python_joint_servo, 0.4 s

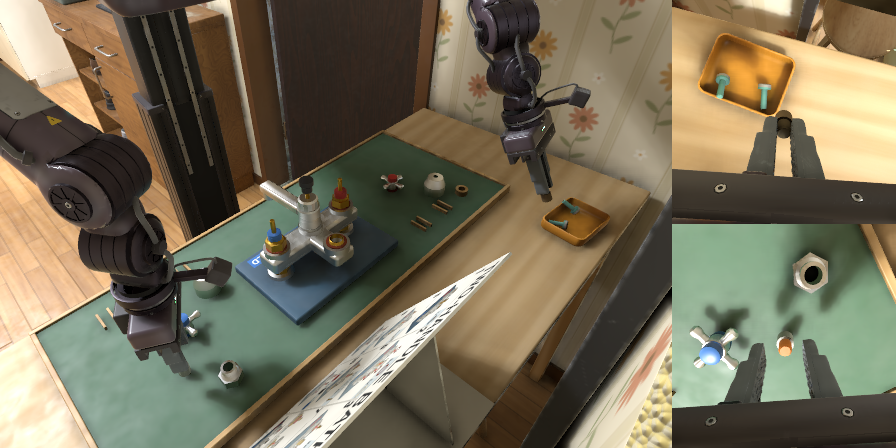R joints 84 36 -124 72 -53 6 -117, 529 -276 64, 0 0 -100, 91 -40 0, 32. L joints 84 42 -122 64 -34 -9 -46, 661 378 103, 45 13 -88, 28 -96 0, 12. Torso joints 836. Base. Camera 934 -297 580, -60 45 -66, 62 78 -4
right.servo_j([1.463, 0.626, -2.157, 1.256, -0.919, 0.105, -2.033])
right.gripper.move(0.032)
left.servo_j([1.458, 0.725, -2.138, 1.117, -0.590, -0.161, -0.804])
left.gripper.move(0.012)
torso.move(0.836)
base.move(0.000, 0.000, 0.000)

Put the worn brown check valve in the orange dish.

left.servo_j([1.352, 0.720, -2.151, 0.940, -0.394, -0.125, -0.888])
left.gripper.move(0.000)
